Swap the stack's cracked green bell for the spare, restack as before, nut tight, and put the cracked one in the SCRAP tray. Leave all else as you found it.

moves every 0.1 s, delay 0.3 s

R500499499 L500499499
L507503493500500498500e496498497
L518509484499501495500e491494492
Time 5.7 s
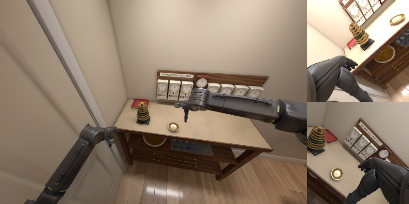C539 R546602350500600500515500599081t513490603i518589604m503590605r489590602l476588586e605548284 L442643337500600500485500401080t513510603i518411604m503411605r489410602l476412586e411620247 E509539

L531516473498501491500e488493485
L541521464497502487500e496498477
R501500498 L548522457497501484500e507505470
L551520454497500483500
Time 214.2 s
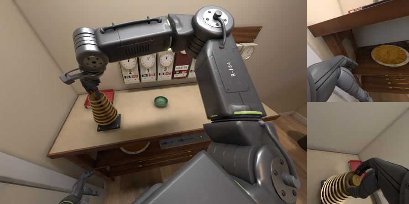C544 R445564328502600500417501555040t513513605i520566606m505565605r492534552l482533546e537515330 L434651270535590525560499420080t513510603i518411604m503411605r489410602l476412586e450620167 E467544

R500499500500459502500l500500501
Rr500499501l500500501
Rl500500501
Rl501500502
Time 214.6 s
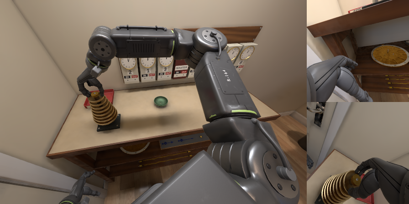C544 R445564328502600500400502499040t513513605i520566606m505566605r492535554l482533548e541526335 L434651269535590525560499420080t513510603i518411604m503411605r489410602l476412586e450620167 E467544

R501499499500499500500r500500501
hold
hold
Rt500503500i500496500m500497500
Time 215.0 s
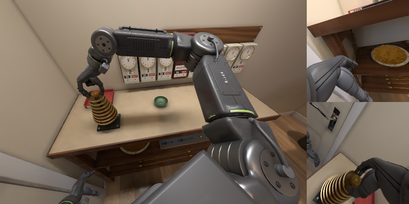C544 R445564328500600500401500485040t513513605i520566606m505566605r492534555l482533550e541529336 L434651269535590525560499420080t513510603i518411604m503411605r489410602l476412586e450620167 E467544

R500499498500501500500t500508500i500491500m500491500
Rt500512500i500487500m500488500
Rt500511500i500486500m500487500
R501500499t500508500i500493499m500494499
R501500499t501515495i499492496m500493496r500500499l500500499
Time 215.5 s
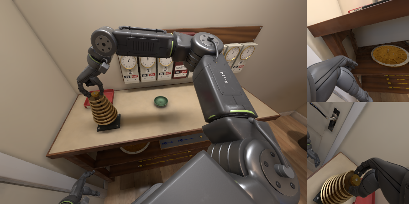C544 R444564328500600500401500485030t513518605i520560606m505560606r492534556l482533550e541529336 L434651269535590525560499420080t513510603i518411604m503411605r489410602l476412586e450620167 E467544

Rt503531486i497485493m499486492r500500497l500500498
Rt506541477i496479491m499480489
Rl500500498
R501499499500501500500t506540478i496478491m498478489r500500498l501500498
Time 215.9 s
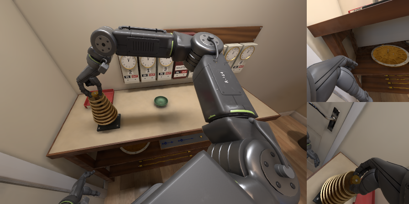C544 R444564328500600500401500486021t513521605i521554605m506555605r492534555l482533549e541529336 L434651270535590525560499420080t513510603i518411604m503411605r489410602l476412586e450620167 E467544

R501499499500506500500r500500498
R501499500500512500500t502534484i499480493m497482492r500500498l500500498
R501499501500518500500t502533484i503479492r500500498l500500498
R501499501500521500500t503536481i502478491m501481491r500500498
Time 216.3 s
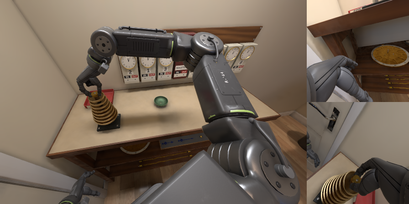C544 R445564328500600500401500486019t515523604i515555605m505555605r492534552l483533547e541529336 L434651270535590525560499420080t513510603i518411604m503411605r489410602l476412586e450620167 E467544

R501499501500522500500t504540478i498478490m501479489r500500498l500500498e501483494
R501499501500522500500i495482492m500478488r500501498
R501499500500522500500t505534484i493489496m497480491l500501499
R501499500501522500500t506533484i493491496m497479490r499501499l500501499
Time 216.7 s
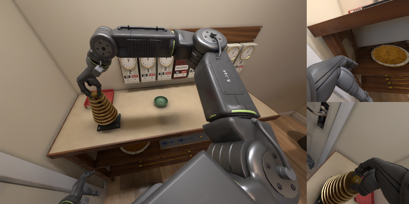C544 R444564328500600500400500504017t512523604i523550605m506556606r492534550l482533545e542526335 L434651270535590525560499420080t513510603i518411604m503411605r489410602l476412586e450620167 E467544

R501499502501523500500t510536481i495487494m499477488r499501499
R501499503500522500500t512539478i496484493m502475487l500501499
R501499503500519500500t513539478i496483492r500501499
R501499502500514500500r500501499
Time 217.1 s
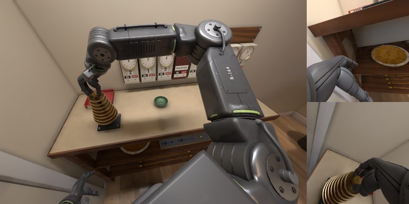C544 R445564328501600500404501528016t507524604i521550605m499556605r492535548l482534543e542522334 L434651270535590525560499420080t513510603i518411604m503411605r489410602l476412586e450620168 E467544

R501499500501510500500t514539478i494481491m497476487e496491495
R501499499501509500500
R501499500500508500500
R502499501500509500500t517540477i499478491
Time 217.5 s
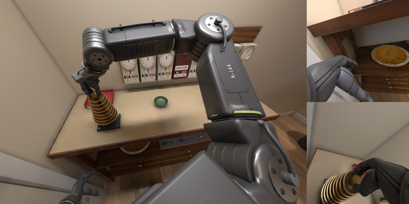C544 R444564328500600499411500546016t507524603i525550605m507556606r491536547l482535542e540518332 L434651270535590525560499420080t513510603i518411604m503411605r489410602l476412586e450620167 E467544

R503499499500512500500m497478488
R502499499500516500500
R502499499500516499500
R502499499500513499500
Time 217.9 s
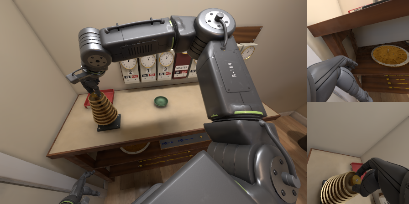C544 R444564328500600500415500553019t507523604i515555605m507555605r491536547l482535542e539516330 L434651269535590525560499420080t513510603i518411604m503411605r489410602l476412586e450620167 E467544

R502499498500511500500
R502499498500509500500
R502499498500508500500
R502499498500508500500t517541476i501476490
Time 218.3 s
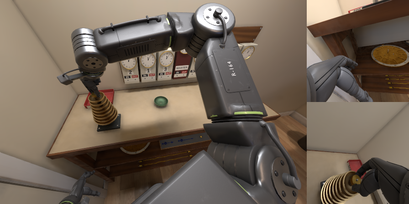C544 R444564328500600499424501565019t508523604i515555606m506555605r491536547l482535542e537514329 L434651269535590525560499420080t513510603i518411604m503411605r489410602l476412586e451620167 E467544

hold
R501499498500504500500
hold
R497499494500501499500i489476489m498484492
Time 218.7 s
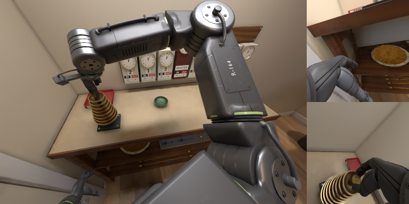C544 R445564328500600500430500572018t509523604i522554606m507555605r491536547l482535542e536513328 L434651269535590525560499420080t513510603i518411604m503411605r489410602l476412586e450620166 E467544

hold
Rt513540476i490475488
R497499493500500500500m496482490
hold
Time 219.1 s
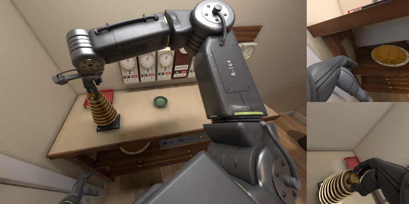C544 R445564329500600500432500574016t512524604i526554606m508551604r491536547l482535542e535512327 L434651269535590525560499420080t513510603i518411604m503411605r489410602l476412586e450620166 E467544

Rt514540476m498484491
Rm500485492
Rm502488494
Rt514540476m503492497
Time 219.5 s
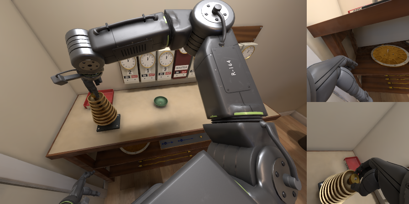C544 R445564328500600500432500574017t512524604i520556606m504551604r491536547l482535542e535512327 L434651269535590525560499420080t513510603i518411604m503411605r489410602l476412586e450620166 E467544

R496498494t511532485i497478492m500493497
R496493494t503511497i500492498m500498499
R496488494t499499500i501500500m499501500e498493495
R496483494t500499500i501501500m500501500
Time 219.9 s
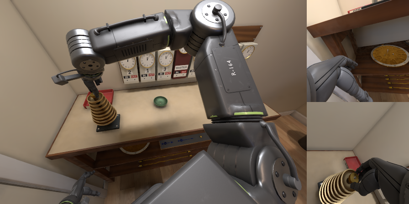C544 R445564328500600500433500574015t514525604i518557606m504548603r491536547l482535542e534512327 L434651269535591525560499420080t513510603i518411604m503411605r489410602l476412586e449620166 E467544

R497480494t501498500i501501500m500501499
R499485496i500502500m500500499
Rt500497500m500504500r500500501l500499502
Rt500498500i500500499m501505501r500499503l500498504
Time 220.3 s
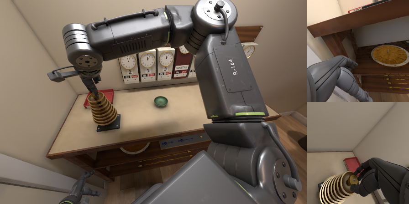C544 R445561328500600500433500574020t512522604i519558606m503552605r491536547l482535542e535511326 L434651269535590525560499420080t513510603i518411604m503411605r489410602l476412586e450620166 E467544

Rm502505501r500497504l500499503
Rr500499505l501499505
Ri500499500m501502501
Rt500501501r500499503
